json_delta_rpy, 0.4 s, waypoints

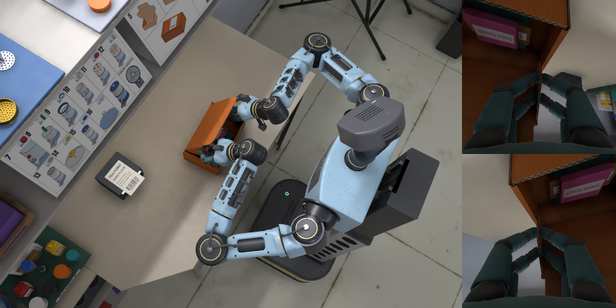R 477 -72 142, 69 -6 -72, 19 98 11, 0, tips 18 -7 131, 19 6 130, -19 9 131, -19 -3 129. L 473 118 141, 69 10 -72, -25 96 -11, 0, tips 18 7 131, 19 -5 130, -19 -8 131, -19 4 129. Base. Camera 225 529 1491, 12 -31 -94, -88 -48 5

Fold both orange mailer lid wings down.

{"right": {"position": {"x": -14.0, "y": -3.0, "z": -29.5}, "rotation": {"roll": -3.6, "pitch": -8.2, "yaw": 6.2}, "thumb": {"thumb_x": 0.9, "thumb_y": 20.3, "thumb_z": -11.7}, "index": {"index_x": 1.0, "index_y": -29.0, "index_z": -22.0}, "middle": {"middle_x": 1.0, "middle_y": -28.4, "middle_z": -16.3}, "ring": {"ring_x": 1.0, "ring_y": 25.0, "ring_z": -16.8}}, "left": {"position": {"x": -13.4, "y": 1.3, "z": -31.2}, "rotation": {"roll": 4.3, "pitch": -8.0, "yaw": -6.6}, "thumb": {"thumb_x": 0.7, "thumb_y": -19.5, "thumb_z": -10.2}, "index": {"index_x": 1.0, "index_y": 29.0, "index_z": -21.0}, "middle": {"middle_x": 1.0, "middle_y": 27.4, "middle_z": -15.3}, "ring": {"ring_x": 1.0, "ring_y": -25.3, "ring_z": -16.7}}, "base": {"forward": 0.0, "left": 0.1, "turn_left": 0.0}}
